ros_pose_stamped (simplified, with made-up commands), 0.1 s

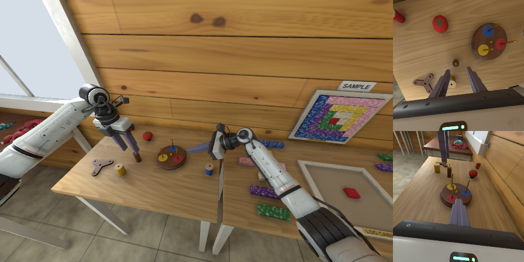R 562 123 77, 7 84 -53, 100 -8 1, 0. L 491 379 112, 9 -6 -99, -9 -99 5, 52. Base. Camera 154 16 548, 75 15 -64, 19 -98 0
right_pose: {position: {x: 0.5617, y: 0.1227, z: 0.0772}, orientation: {x: -0.641, y: -0.595, z: -0.358, w: 0.327}}
right_gripper: {position: 0.0000}
left_pose: {position: {x: 0.4912, y: 0.3791, z: 0.1118}, orientation: {x: 0.998, y: -0.042, z: 0.044, w: 0.027}}
left_gripper: {position: 0.0520}
base: {forward: 0.0000, left: 0.0000, turn_left: 0.000}

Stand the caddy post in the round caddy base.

right_pose: {position: {x: 0.5616, y: 0.1226, z: 0.0772}, orientation: {x: -0.641, y: -0.595, z: -0.358, w: 0.327}}
left_pose: {position: {x: 0.5090, y: 0.3818, z: 0.1102}, orientation: {x: 0.999, y: -0.031, z: 0.007, w: 0.002}}
